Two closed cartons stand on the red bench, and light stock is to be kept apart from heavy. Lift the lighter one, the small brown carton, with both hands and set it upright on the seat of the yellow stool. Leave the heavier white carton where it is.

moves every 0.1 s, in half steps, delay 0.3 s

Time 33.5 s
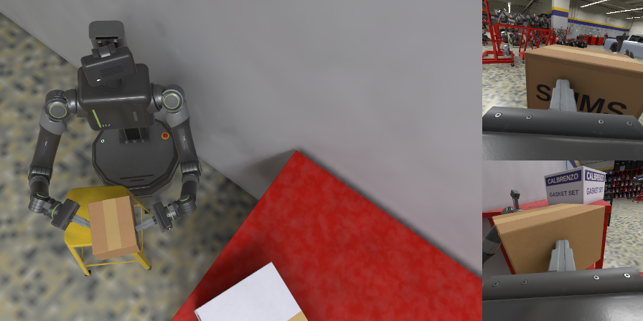C566 R401877337592501462462500408000e325923408 L443877334412501453453499588000e494920418

R454550560500510498500 L419548550498520500500
R457550561500512498500 L420548552498520500500
R459552563498512499500 L423552551499520502500
R465554560498512500500 L429556547500520502500
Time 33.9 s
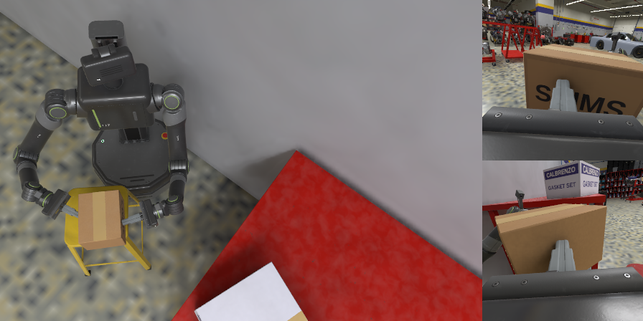C566 R386889349590501457457500410000e306924429 L427889343407501464464499593000e480928424

R477554544500510500500 L441556538500518502500
R491550531500508498500 L455552529499514502500
R504536516 L469538517
R512520506 L478522511
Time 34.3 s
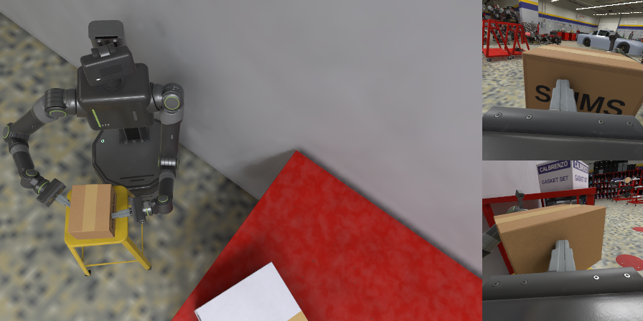C566 R374903363585501447447500415000e293920454 L414902353403501476476499597000e466933432

R515506501 L481508508
hold
hold
hold
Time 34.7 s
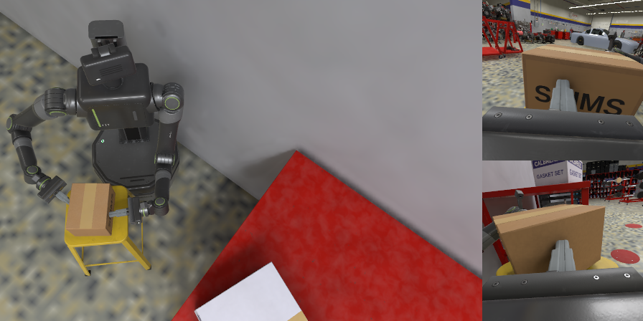C566 R370912367583500444444501417000e294922464 L411912356402501480480499598000e463935436

R516494498 L483494506
R516498498 L483500506
R516500500 L483502506
R516502500 L483504506
R514502499 L483504506
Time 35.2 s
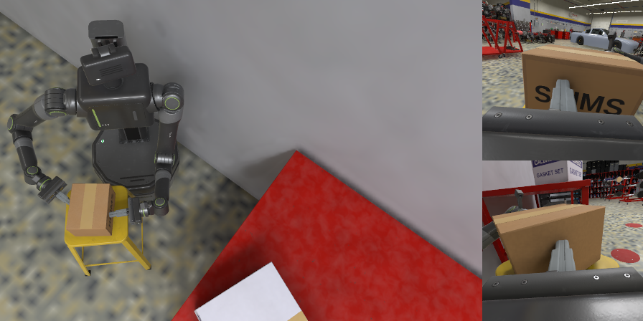C566 R370913367583501444444501417000e295922464 L411913356402501480480499598000e463935436

R514500499 L483504506
R516500500 L483504506
R516504498 L483504506
R500498502500500500500 L500498502500500500500
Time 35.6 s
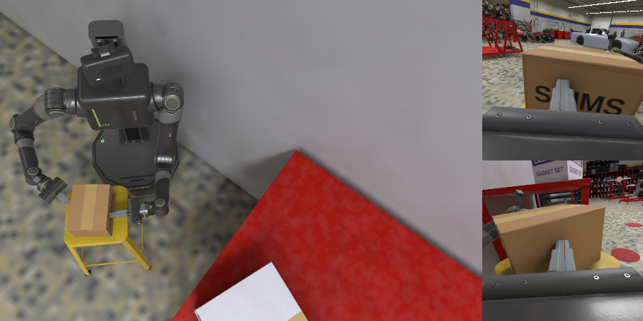C566 R370915367583501444444501417000e296924465 L410915356402501480480499598000e463936437

hold
hold
hold
hold
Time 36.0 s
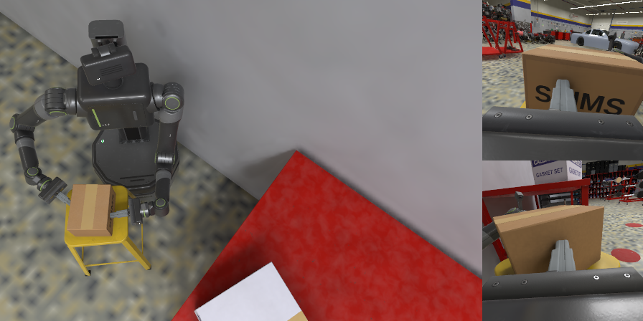C566 R370916367583500444444501417000e296924465 L411915356402501480480499598000e463936437

hold
R500498502 L502498501
R494498501 L509498502
R482498502500498502500 L523496503
R470498505499496504540 L535494502498500499540
R463492507499490506540 L546488502495500497540
